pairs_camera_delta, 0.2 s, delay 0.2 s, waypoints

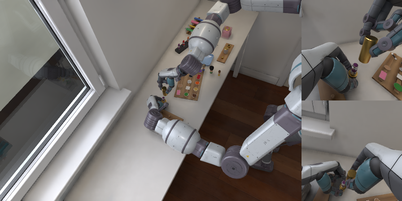R 80 -66 1371, -9 72 69, -74 -51 43, 10, tips 22 37 153, 23 78 155, 9 56 78. L 79 10 1461, 60 -3 80, 66 59 -47, 10, tips 22 -37 153, 23 -78 155, 9 -56 78. Base. Camera 1275, -14 -51 -85

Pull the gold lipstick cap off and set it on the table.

R: position x=+6 y=-11 z=+18 rotation rx=+0.5 ry=+0.0 rz=-0.7 grip=-10 thumb thumb_x=+2 thumb_y=+18 thumb_z=-5 index index_x=+3 index_y=-18 index_z=-5 middle middle_x=+0 middle_y=+0 middle_z=+1 | L: position x=+1 y=+0 z=+1 rotation rx=-0.1 ry=+0.3 rz=+0.4 grip=-10 thumb thumb_x=+1 thumb_y=-17 thumb_z=-4 index index_x=+3 index_y=+18 index_z=-6 middle middle_x=+0 middle_y=+0 middle_z=+0 | base forward=+1 left=+0 turn_left=+0.0
